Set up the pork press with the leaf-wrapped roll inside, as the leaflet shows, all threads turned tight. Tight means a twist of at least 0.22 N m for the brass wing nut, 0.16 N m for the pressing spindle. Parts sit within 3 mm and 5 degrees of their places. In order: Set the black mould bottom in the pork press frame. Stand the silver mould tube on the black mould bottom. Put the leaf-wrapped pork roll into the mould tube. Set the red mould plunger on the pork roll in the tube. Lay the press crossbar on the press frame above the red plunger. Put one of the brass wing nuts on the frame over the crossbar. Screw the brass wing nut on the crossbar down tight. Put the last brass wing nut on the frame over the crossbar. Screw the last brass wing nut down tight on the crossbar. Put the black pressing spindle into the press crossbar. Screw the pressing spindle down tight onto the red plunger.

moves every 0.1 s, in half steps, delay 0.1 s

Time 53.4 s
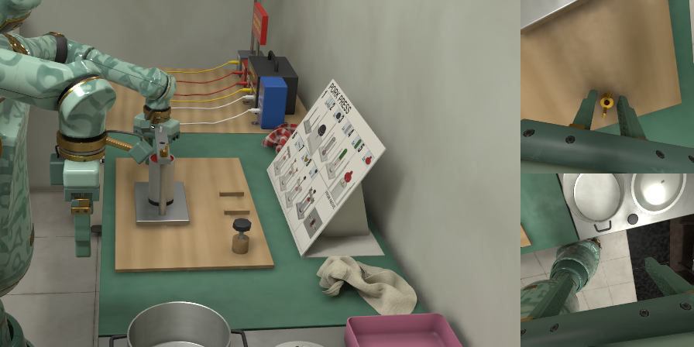C526 R443644483501600500516500401110e378570458 L447714680499600500410500544032e379648701

hold
L500492500500498500500
L500464496500492500500
L501428490500484500500
L502400478500478500500
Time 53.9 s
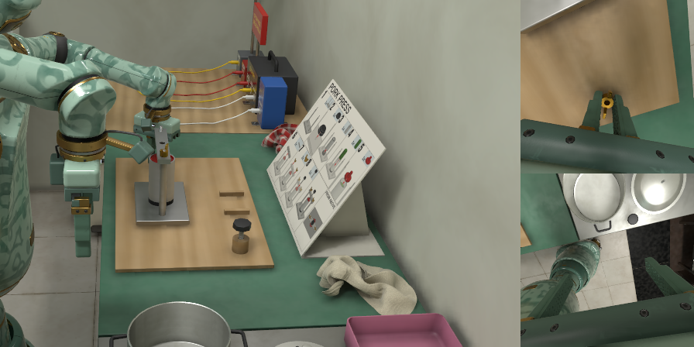C526 R443644483501600500516500401110e378570458 L447711679500600500409500542017e379647702

L505386462500474500500
L509386443500474502500
L513392427500474502500
L514398417500474502500
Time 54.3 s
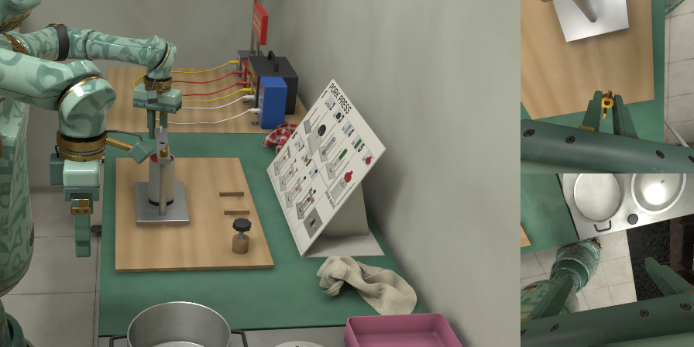C526 R443644483501600500516500401110e378569458 L448692674500600500404500528017e383642702

L514400413500472502500
L514404411500472500500
L514414413498472500500
L510464433498472500500
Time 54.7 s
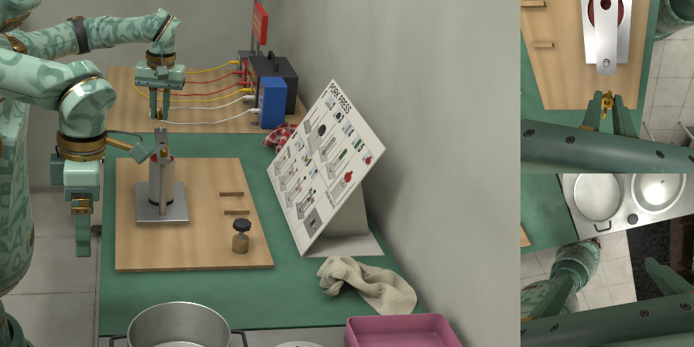C526 R443644483501600500516500401110e378569458 L452668655500600501400500506017e398634698

L506516458500474502500
L502530480500484502500
L501512494498494500500
hold
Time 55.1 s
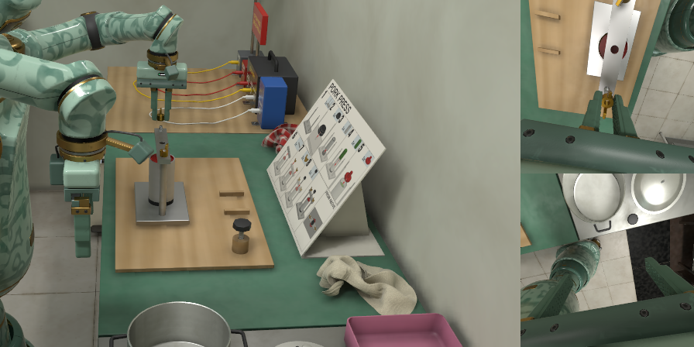C526 R443644483500600500516500401110e378570458 L453667645499600501401499489017e406631695

hold
L500508500
L500516500500500498500
L500518500
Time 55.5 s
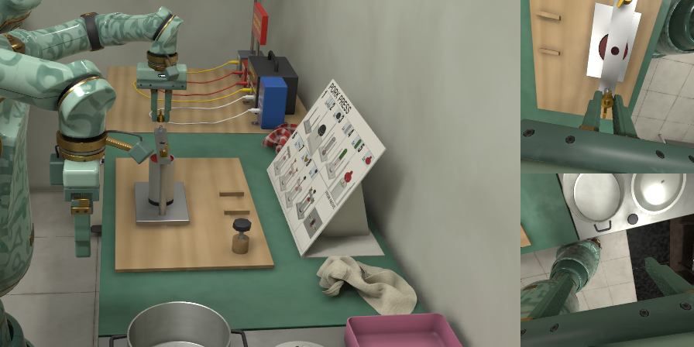C526 R443644483501600500516500401110e378570458 L453667645499600500401499489017e405632695

L500516500
L500514500
L498514500
L498508500
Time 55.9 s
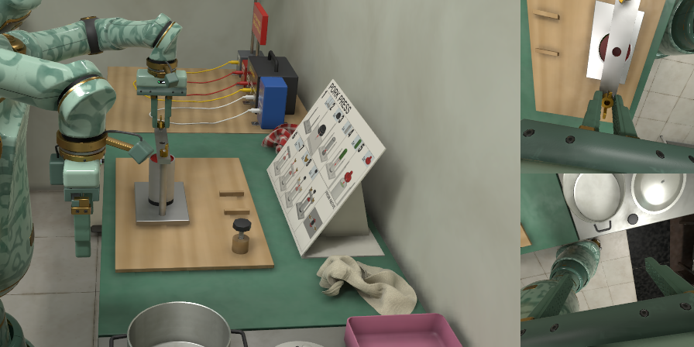C526 R443644483501600500516500401110e378570458 L453671645500600500401500489017e405634695

hold
hold
hold
L498500500500546500500
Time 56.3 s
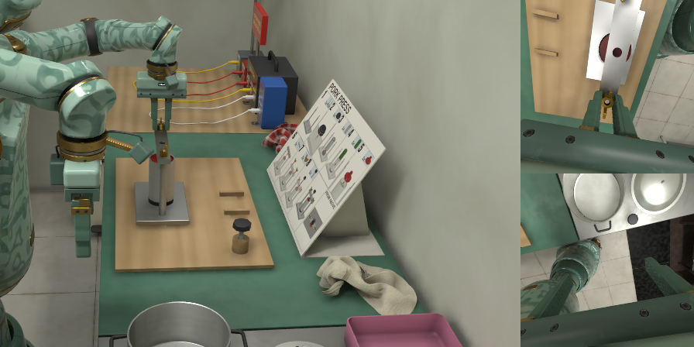C526 R443644483501600500516500401110e378570458 L453672645500600500401500488017e405635695

L498500500500594500500
L498500500502614500500
L498500502502608500535
L498500500500570500500
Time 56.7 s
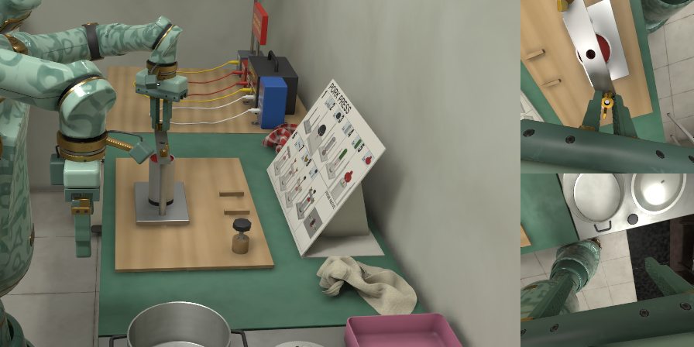C526 R443644483500600500516500401110e378570458 L453672645500600500413500549017e405638695

hold
L500498500500504500500
L498498502
L491496505
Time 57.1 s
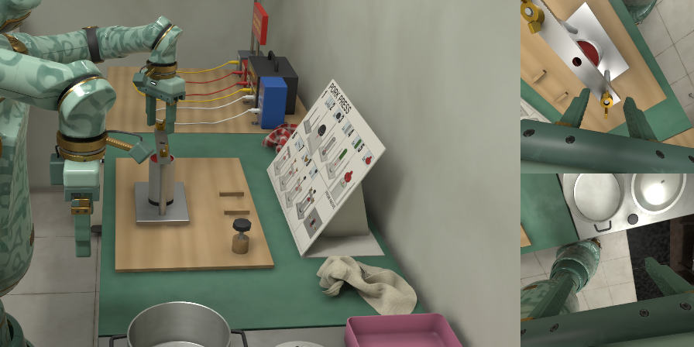C526 R443644483501600500516500401110e378570458 L453672645500600500425500566052e406640694

L481496506500498500500
L466496497500492500500
L455498486500486500500
L450498495500482500500
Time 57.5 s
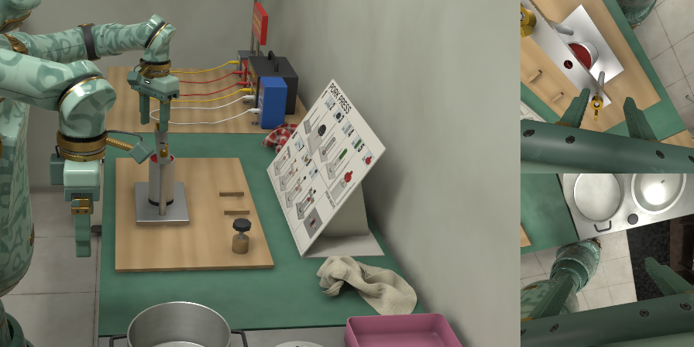C526 R443644483501600500516500401110e378570458 L448672645500600500423500563052e403639696

L454500516500482500500
L474500542500482500500
L499500556500482502500
L530500549500480502500
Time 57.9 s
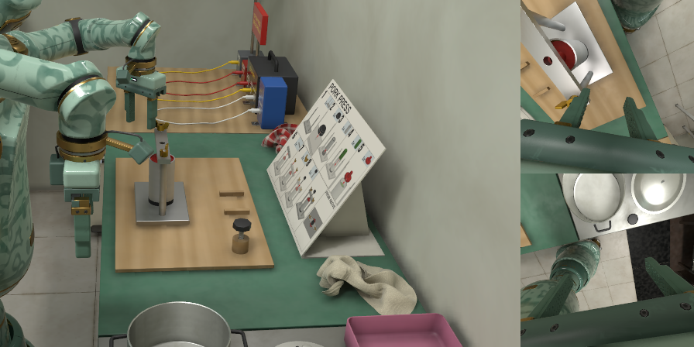C526 R443644483501600500516500401110e378570458 L441671649500600500415500553052e395637699

L549500531500480500500
L551500497502482500500
L539498465502482500500
L513498441500482498500
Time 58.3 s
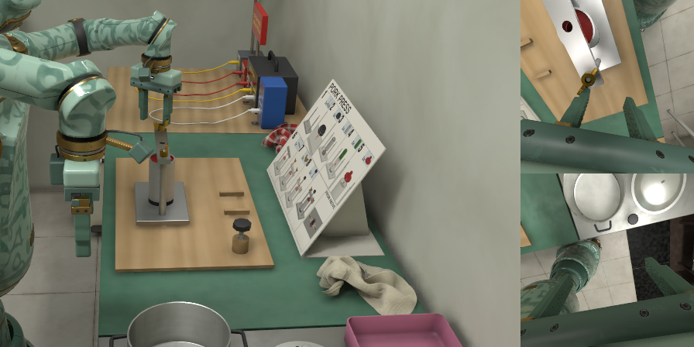C526 R443644483501600500516500401110e378570458 L450672653499600500409499541051e397637699

L488498433500482498500
L463500442500482500500
L449500465500482500500
L447498503498482500500
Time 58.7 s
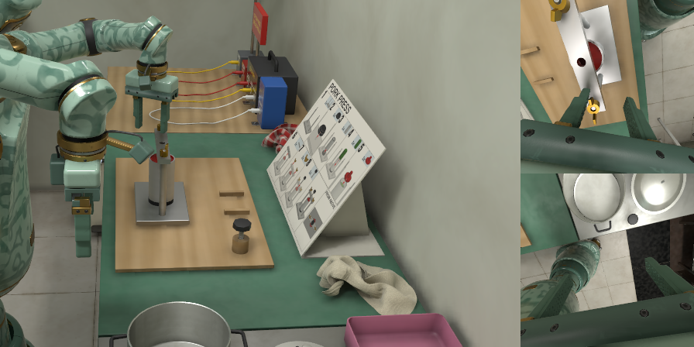C526 R443645483500600500516500401110e378570458 L447672641499600501404499528052e404635696

L459498534498482500500
L485498555500482500500
L511500557500482500500
L534500541500482502500
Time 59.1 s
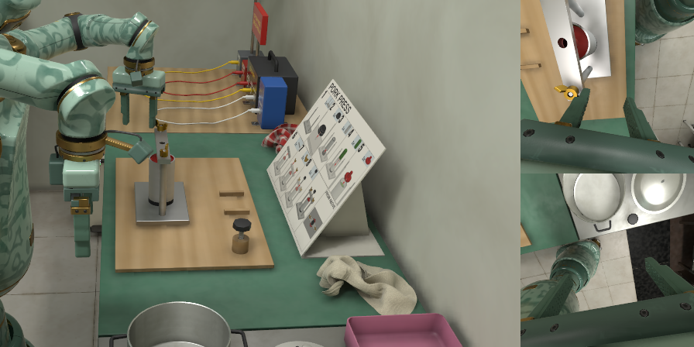C526 R443644483501600500516500401110e378570458 L441671648500600500401500516052e395633700

L547500516500482502500
L548498478502482500500
L537500449502480498500
L510500435500482498500
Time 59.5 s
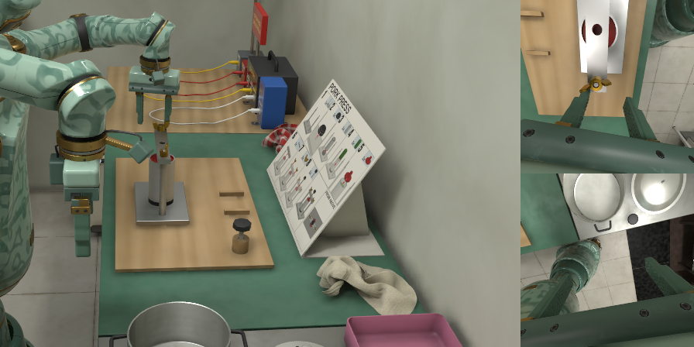C526 R443644483501600500516500401110e378570458 L450672649499600500400499502052e398633698

L486498434498482500500
L462498454498482500500
L449500483500482500500
L452498520500482500500
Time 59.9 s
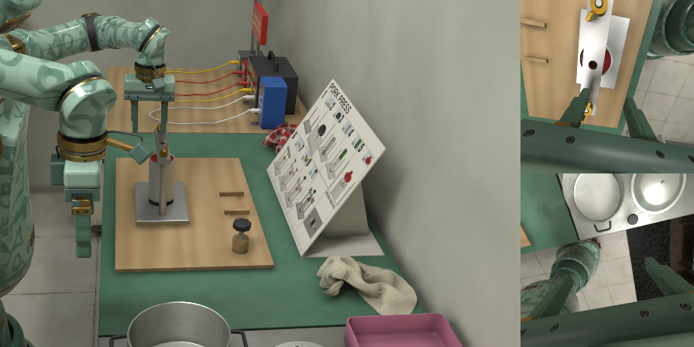C526 R443645483500600500516500401110e378569458 L446672638500600500401500489052e405632695

L466498545500482500500
L491498557500482500500
L515500554500482500500
L540500528500482500500
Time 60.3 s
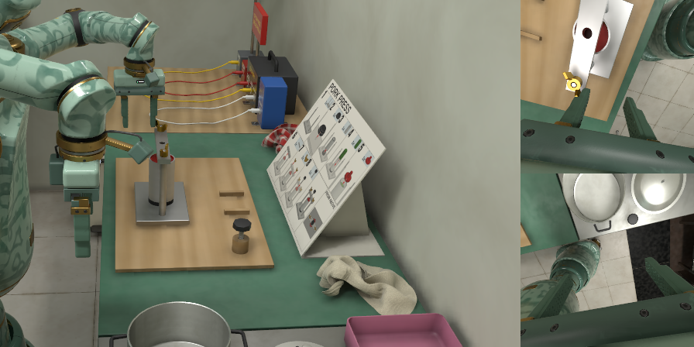C526 R443644483501600500516500401110e378570458 L441671645500600500403500477052e395631700

L555500497500482500500
L551500465500482500500
L536500441500480500500
L506498434500482500500
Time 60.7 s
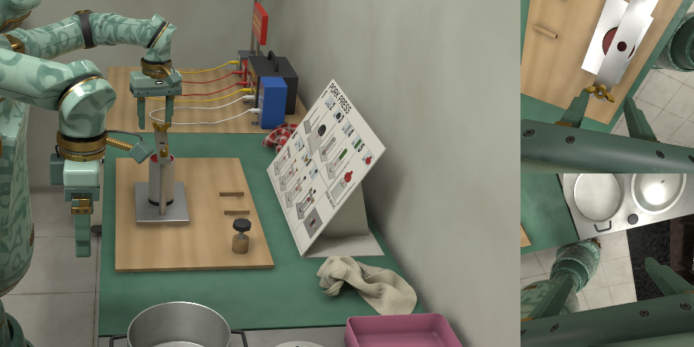C526 R443644483501600500516500401110e378570458 L451672644499600500407499463052e401631697

L479498442500482500500
L457498470500482498500
L446500501498482500500
L453500534498482500500
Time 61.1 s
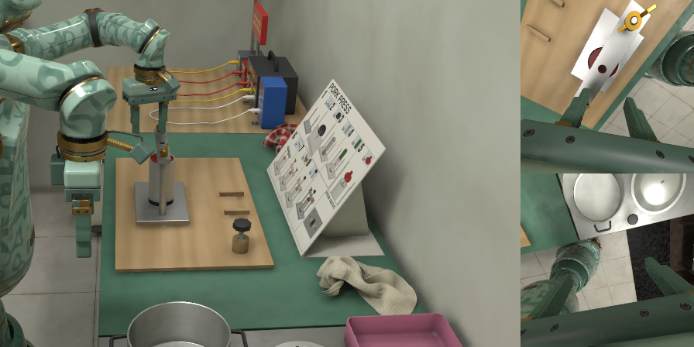C526 R443645483500600500516500401110e378570458 L448672635500600501412500452052e407628694

L471498552500482500500
L501498554500482500500
L528500543500482502500
L551500513500482502500
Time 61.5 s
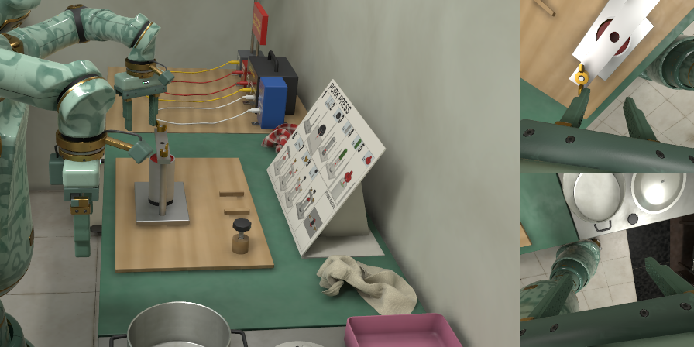C526 R443644483501600500516500401110e378570458 L442671644500600500419500441052e397628699

L560500483502482500500e556506477
L550500458502482498500
L531500449500482498500
L516500477
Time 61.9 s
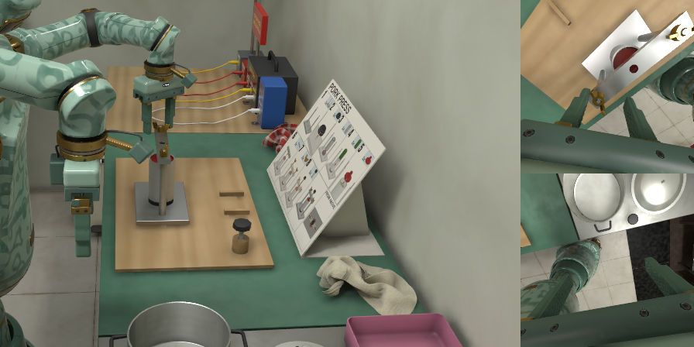C526 R443644483501600500516500401110e378570458 L452672642499600500427500431052e405629695

L506502519500496500500
L497504538
L491504535
L492502519
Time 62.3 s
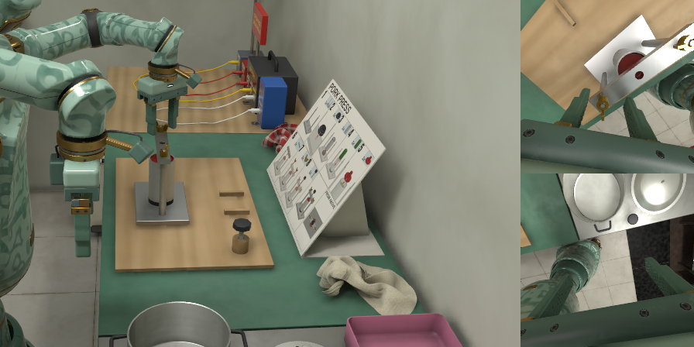C526 R443644483501600500516500401110e378570458 L454672643499600500431500427052e406629695

hold
hold
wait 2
L498498500
L498498500500500500460
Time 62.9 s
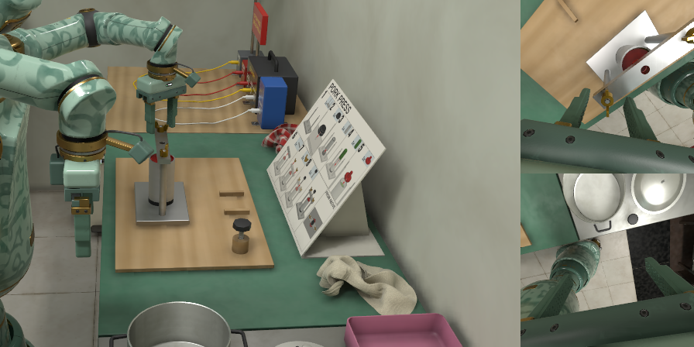C526 R443644483501600500516500401110e378570458 L453673645499600500431500428052e404629696

L498498500500500500460
L500500500500500500472
hold
hold
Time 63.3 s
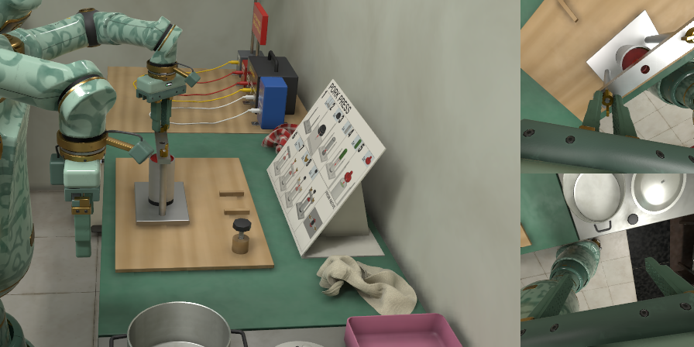C526 R443644483501600500516500401110e378570458 L453672645499600500431500428016e404629696

hold
L500500500500524500500
L500500500500566500500
L498500500500596500500
L498500498500608500500
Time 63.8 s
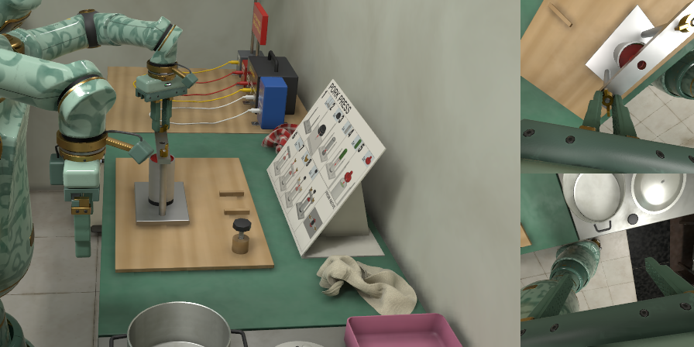C526 R443644483501600500516500401110e378570458 L453672645499600500418499443016e404630696

L498500498500610500500
L498500498500610500500
L498502498498602500500
L498502498498588500500e502528496
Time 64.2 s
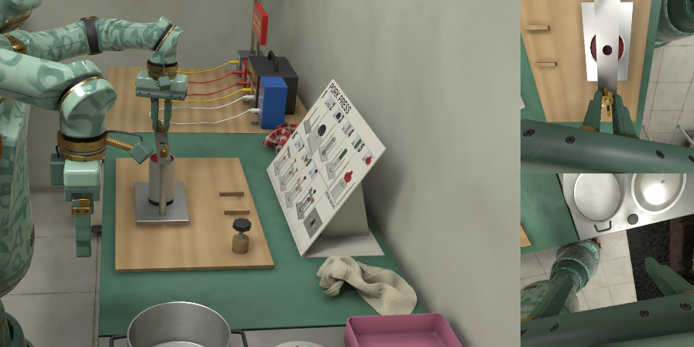C526 R443644483500600500516500401110e378570458 L453672645499600501402499518016e405634695

L498502498500578500500
L498502498500574500500
L498502500500558500500e500504500
L498502500500532500500
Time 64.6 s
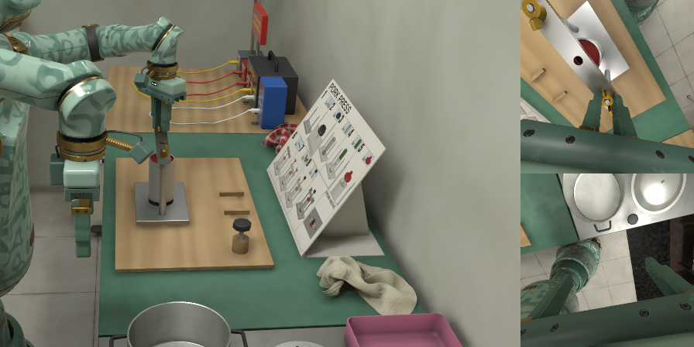C526 R443644483501600500516500401110e378569458 L453672645499600500423499564017e406639695

hold
L498502500500506500500
hold
hold
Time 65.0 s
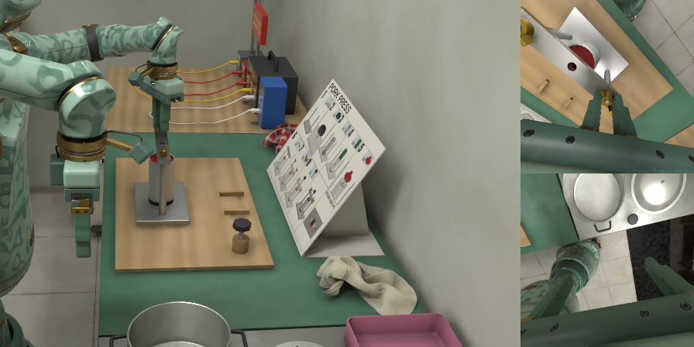C526 R443644483501600500516500401110e378570458 L453672645500600500437500577017e405638695

L498502500500504500521
hold
hold
L498498498
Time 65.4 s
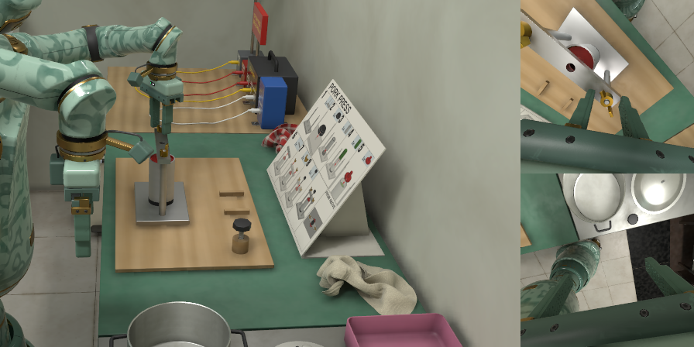C526 R443644483501600500516500401110e378570458 L453673645500600500438500578038e405639695

L501480494500496500500
L507452491500490500500
L527444470500468500500e536442483
L552462440500438500500e564442462
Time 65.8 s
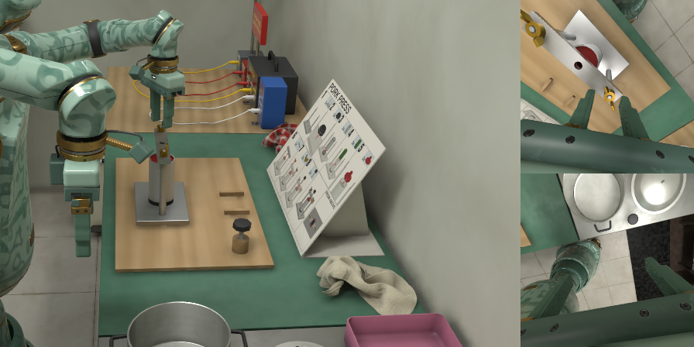C526 R443644483501600500516500401110e378570458 L454667643500600500434500575038e407635694

L570490418500414500500
L577518409500404500500
L579532409500402500500
L577536409500402498500
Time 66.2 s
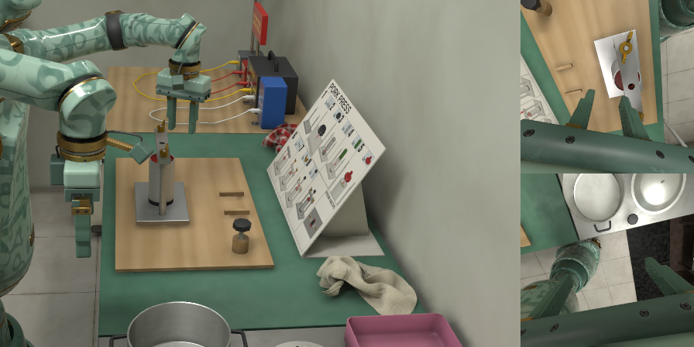C526 R443645483500600500516500401110e378569458 L469666627499600500403499523038e422626683

L577538407498402498518
L577538407498402498500e563502407
L577538409498402498500
L577538409500402498500
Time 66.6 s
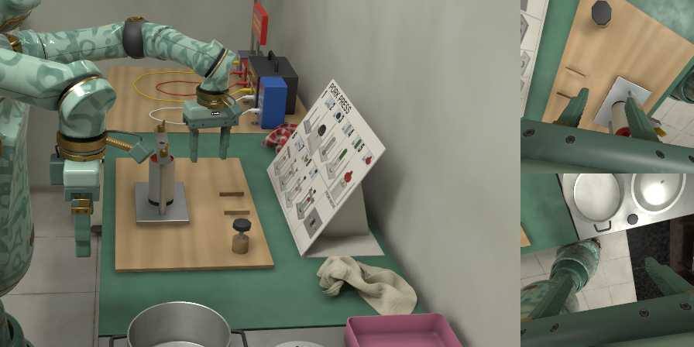C526 R443644483501600500516500401110e378569458 L483673610499600500407499463056e437624665

L577544409500404498500
L572550412500408498500
L557560431498426498500
L534564459498456496500
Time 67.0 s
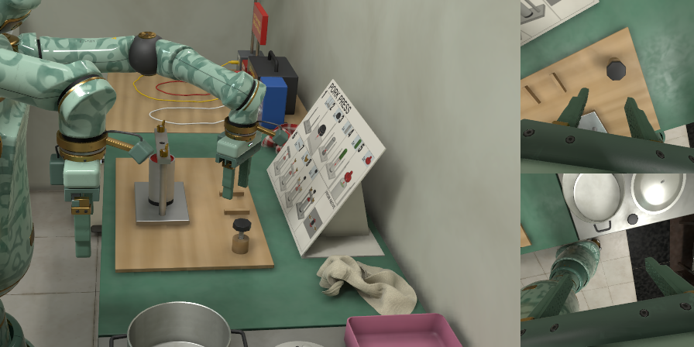C526 R443644483501600500516500401110e378569458 L499682591498600501452500412056e446625640

L514554483498482498500
L504528496498494498500
hold
hold
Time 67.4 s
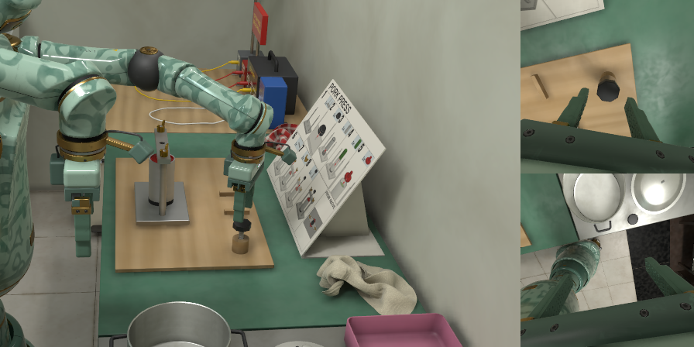C526 R443644483501600500516500401110e378569458 L503692586499600500471500404056e448631632

hold
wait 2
L500502502
hold
hold
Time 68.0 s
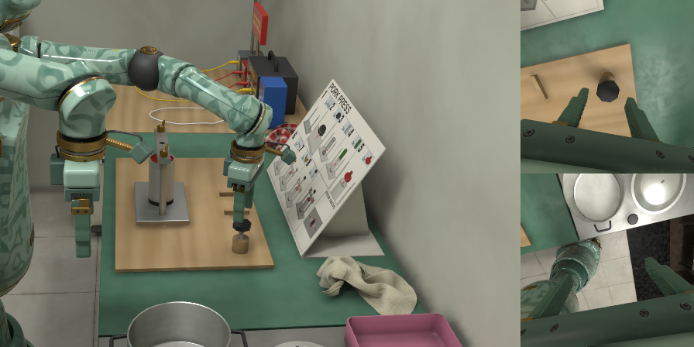C526 R443644483501600500516500401110e378569458 L503692586500600500471500404056e448631632

L498498500
hold
L498508500500498500500
L500526500502494500500
L498538498502492500500
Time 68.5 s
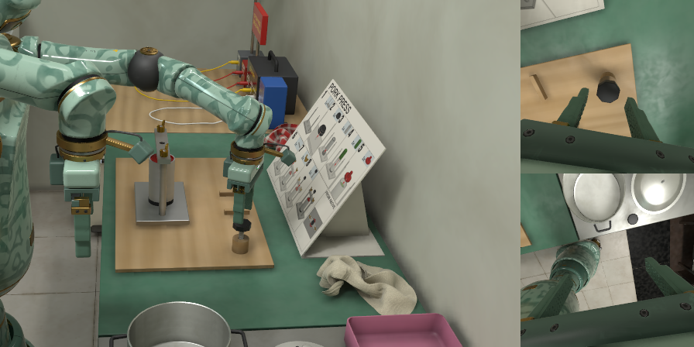C526 R443644483501600500516500401110e378569458 L503694586500600500472500404056e448631632

L498538498
L498528498
L500514500
L500502500500500500473
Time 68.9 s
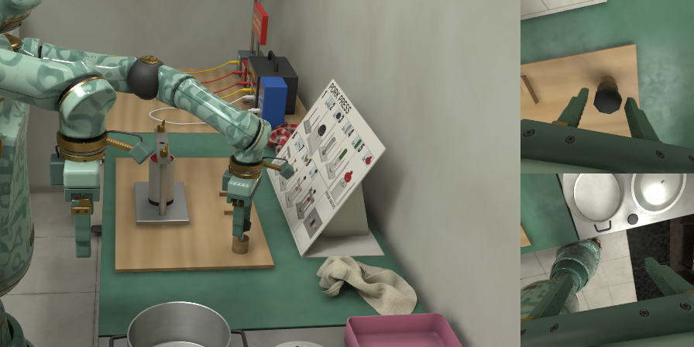C526 R443644483501600500516500401110e378569458 L503700586500600501475500403056e448635631

hold
hold
hold
L500482500
